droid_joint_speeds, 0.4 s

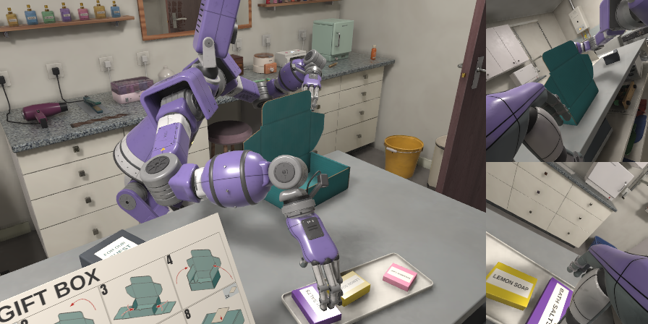R joints 55 75 -8 84 46 -80 52, 489 -618 912, 0 0 -100, 55 -83 0, 96, tips 15 -11 123, 21 104 125, 4 105 126, -13 106 122. L joints 68 52 -8 106 118 -94 -39, 420 199 998, -11 -38 -92, -10 92 -37, 51, tips 15 -14 125, 21 -80 125, 4 -80 125, -13 -80 122. Torso joints 349. Base. Camera 466 -1228 1467, -18 88 -44, 98 19 -3

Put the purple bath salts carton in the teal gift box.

[0.00, -0.04, -0.02, -0.06, -0.05, 0.04, 0.02, 0.00, 0.000, 0.000, 0.000, 0.000, 0.000, 0.000, 0.000, 0.000, 0.000, 0.000, 0.000, 0.000, 0.00, 0.00, 0.00, 0.00, 0.00, 0.00, 0.00, 0.47, 0.000, 0.000, 0.000, 0.000, 0.000, 0.000, 0.000, 0.000, 0.000, 0.000, 0.000, 0.000, 0.000, 0.000, 0.000, 0.000]
